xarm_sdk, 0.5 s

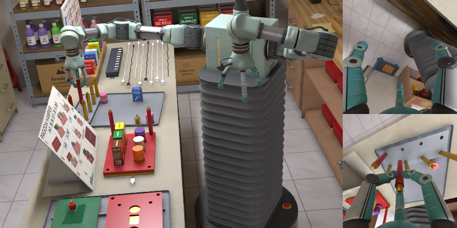R 353 -682 178, 1 0 -100, -93 37 -1, 13, tips 0 -14 146, 12 7 146, -14 8 146. L 422 161 329, 0 0 -100, 0 -100 0, 142, tips 0 82 147, 71 -41 147, -71 -41 147. Base. Camera 1888 768 1124, -74 -46 -49, -49 87 -8
right.set_servo_cartesian([352.5, -681.9, 177.7, -179.5, -0.1, -111.9])
right.set_gripper_position(75)
right.move_thumb(0.0, -13.8, 145.7)
right.move_index(11.6, 6.7, 145.7)
right.move_middle(-13.7, 7.6, 145.7)
left.set_servo_cartesian([422.1, 161.5, 329.0, -179.9, 0.1, 0.0])
left.set_gripper_position(850)
left.move_thumb(0.0, 82.0, 146.6)
left.move_index(71.1, -41.0, 146.5)
left.move_middle(-71.1, -41.0, 146.5)
base.move(0.0, 0.0, 0.0)

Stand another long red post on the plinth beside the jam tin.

right.set_servo_cartesian([373.5, -525.7, 191.6, -179.8, 0.0, -111.9])
right.set_gripper_position(0)
right.move_thumb(0.0, -1.3, 139.2)
right.move_index(-4.6, -2.5, 135.7)
right.move_middle(3.2, -2.3, 134.7)
left.set_servo_cartesian([422.2, 161.5, 328.9, -179.9, 0.1, 0.0])
base.move(-0.2, 0.0, 0.0)
